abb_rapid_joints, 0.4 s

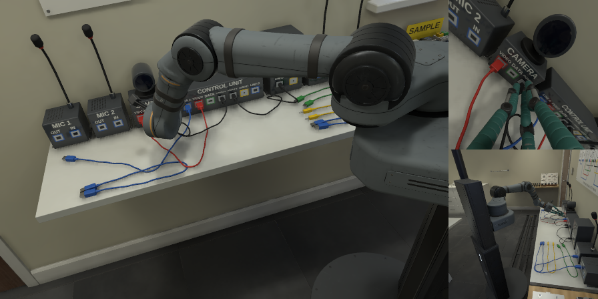R joints -56 59 83 68 82 -56 75, 737 -102 820, 54 -71 -46, 27 -36 89, 15. Torso joints 765. Base. Camera 134 632 1389, 38 -68 -63, -91 -40 -11
MoveAbsJ [-55.8,58.7,83.1,68.2,82.4,-55.6,74.9], vmax, fine, tool0;
g_MoveTo 15.5;
Set_torso [764.8];
Set_base [0.0,0.0,0.0];

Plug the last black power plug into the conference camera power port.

MoveAbsJ [-52.6,56.8,84.4,65.5,81.6,-54.4,73.3], vmax, fine, tool0;
g_MoveTo 6.8;
Set_base [0.1,0.1,0.0];
